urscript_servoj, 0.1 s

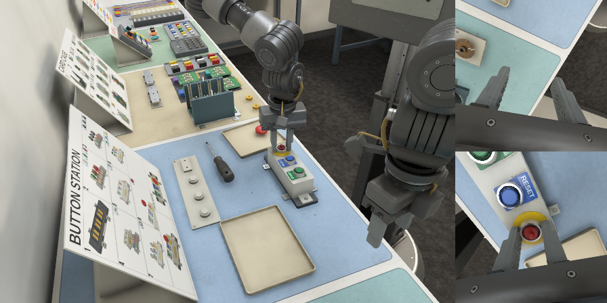R joints 84 7 -114 112 -69 -15 134, 385 -73 74, 0 0 -100, 86 -51 0, 28. L joints 101 40 -118 110 -68 1 -117, 486 292 171, 0 0 -100, -100 10 0, 56. Torso joints 864. Base. Camera 862 434 617, -41 -67 -62, -82 57 -8
servoj([1.4613, 0.1304, -1.9907, 1.9537, -1.2019, -0.2566, 2.3313]) # right
rq_move(191) # right
servoj([1.7623, 0.6911, -2.0541, 1.9197, -1.1824, 0.0208, -2.0411]) # left
rq_move(124) # left
set_torso([0.864])
set_base([0.000, 0.000, 0.0000])

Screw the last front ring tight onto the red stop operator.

servoj([1.4618, 0.1281, -1.9878, 1.9506, -1.2061, -0.2541, 2.3544]) # right
rq_move(214) # right
servoj([1.7619, 0.6912, -2.0543, 1.9188, -1.1821, 0.0209, -2.0422]) # left
set_base([0.000, 0.000, -0.0006])
